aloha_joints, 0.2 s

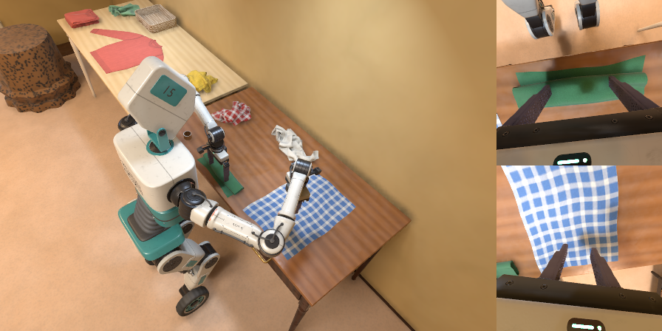R joints 75 67 -60 100 -93 107 51, 441 -386 932, 0 0 -100, -33 -94 0, 50. L joints 100 20 -110 115 -89 71 -88, 350 43 816, 1 0 -100, 3 100 0, 128. Torso joints 303. Base. Camera -217 -845 2118, 42 49 -77, 78 -62 3
[1.740, 0.342, -1.920, 2.004, -1.552, 1.241, -1.544, 1.00, 1.317, 1.167, -1.049, 1.746, -1.615, 1.870, 0.881, 0.39, 0.303, 0.000, 0.000, 0.000]

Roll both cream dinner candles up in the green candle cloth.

[1.738, 0.343, -1.923, 2.036, -1.561, 1.238, -1.512, 1.00, 1.317, 1.166, -1.049, 1.745, -1.616, 1.870, 0.881, 0.39, 0.303, 0.000, 0.000, 0.000]
